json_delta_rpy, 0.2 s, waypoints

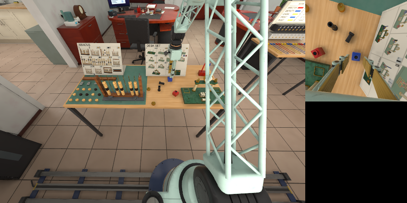R 873 44 850, 0 0 -100, 99 13 0, 60. Base. Camera 55 211 1447, 62 1 -79, 1 -100 0

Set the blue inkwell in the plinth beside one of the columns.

{"arm": {"position": {"x": 1.0, "y": 0.0, "z": -20.0}, "rotation": {"roll": 0.1, "pitch": -0.1, "yaw": 0.0}}, "base": {"forward": 0.0, "left": -0.1, "turn_left": 0.0}}
